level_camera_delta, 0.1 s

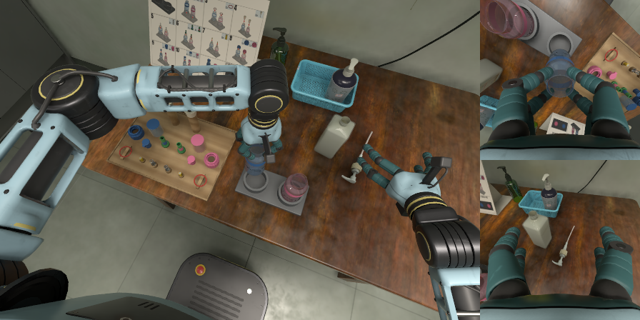R 354 490 225, 13 47 87, 99 0 -15, 112, tips 19 -66 131, 19 66 131, -19 66 131, -19 -66 131. L 47 526 272, 0 100 1, -99 0 -15, 19, tips 19 17 130, 19 -17 130, -19 -17 130, -19 18 130. Base. Camera 711, 1 91 41, 100 -1 0

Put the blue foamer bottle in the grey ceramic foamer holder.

R500500500t500500500i500500500m500500500r500500500 L501504493501500500485t499493498i501513496m501514495r501487495 B500500500
